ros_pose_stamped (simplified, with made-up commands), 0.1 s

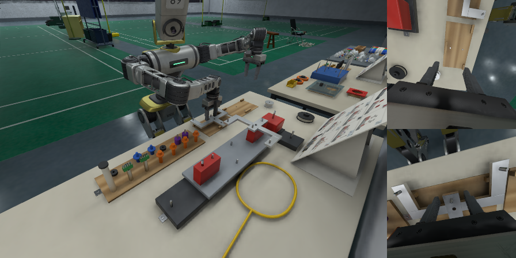R 277 87 30, 0 0 -100, -2 100 0, 57. L 330 340 225, 1 1 -100, -100 8 0, 58. Base. Camera 846 -560 559, -60 54 -58, 66 75 1
right_pose: {position: {x: 0.2771, y: 0.0872, z: 0.0300}, orientation: {x: 0.012, y: -1.000, z: 0.000, w: 0.001}}
right_gripper: {position: 0.0569}
left_pose: {position: {x: 0.3295, y: 0.3401, z: 0.2250}, orientation: {x: -0.678, y: 0.735, z: 0.001, w: 0.004}}
left_gripper: {position: 0.0577}
base: {forward: 0.0000, left: 0.0000, turn_left: 0.000}

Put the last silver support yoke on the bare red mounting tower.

right_gripper: {position: 0.0169}
